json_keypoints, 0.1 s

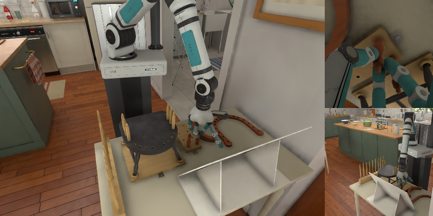R 425 323 93, 0 0 -100, 22 -98 0, 12, tips 0 -14 147, 113 -36 129, 8 11 147, -8 11 147, -112 -36 130. Base. Camera 996 66 662, -81 12 -58, 15 99 0
{"arm": {"points": [424.9, 323.2, 212.9, 421.7, 338.9, 92.9, 428.7, 307.8, 92.9], "thumb": [0.0, -14.3, 146.8], "index": [112.6, -36.5, 129.5], "middle": [8.0, 10.7, 147.5], "ring": [-8.3, 11.3, 147.1], "little": [-112.3, -36.4, 129.6]}, "base": [0.0, 0.0, 0.000]}

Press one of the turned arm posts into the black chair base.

{"arm": {"points": [424.9, 323.2, 212.6, 423.0, 333.1, 92.6, 427.4, 313.6, 92.6], "thumb": [0.0, 10.9, 127.3], "index": [106.3, -34.4, 134.7], "middle": [-7.5, -8.8, 129.4], "ring": [6.3, -8.7, 129.6], "little": [-106.1, -34.4, 134.8]}}
